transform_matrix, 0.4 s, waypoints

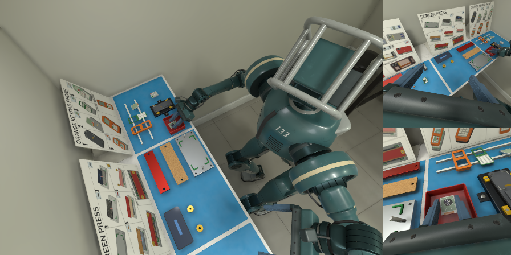R 478 -286 21, 78 20 -59, 24 -97 0, 35. L 280 321 332, 71 -34 -62, -49 -87 -8, 110. Base. Camera 430 344 988, -4 -51 -86, -97 22 -9
right matrix: 0.575 0.244 0.781 0.478 0.145 -0.970 0.196 -0.286 0.805 0.001 -0.593 0.021; gripper: 0.035
left matrix: 0.508 -0.492 0.707 0.280 -0.360 -0.867 -0.345 0.321 0.783 -0.080 -0.617 0.332; gripper: 0.110
base: 0.000 0.000 0.000

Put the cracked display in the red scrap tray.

right matrix: 0.575 0.243 0.781 0.478 0.146 -0.970 0.195 -0.285 0.805 0.002 -0.594 0.014; gripper: 0.029
left matrix: 0.508 -0.492 0.707 0.280 -0.360 -0.867 -0.344 0.321 0.782 -0.080 -0.618 0.332
